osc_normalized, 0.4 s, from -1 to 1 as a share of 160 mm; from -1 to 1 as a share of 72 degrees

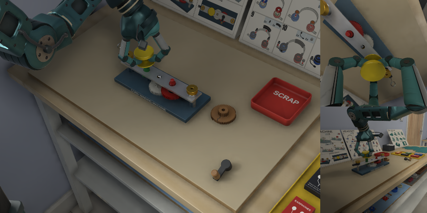R 454 -217 100, 0 0 -100, 25 97 0, 18, tips 0 -19 135, 14 8 137, -14 8 137. Base. Camera -441 -454 894, 67 16 -72, 13 -99 -9

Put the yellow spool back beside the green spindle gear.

[-0.001, 0.003, -0.168, 0.000, 0.000, 0.000, 0.96, 0.000, 0.000, 0.000, 0.000, 0.000, 0.000, 0.000, 0.000, 0.000, 0.000, 0.000, 0.000]
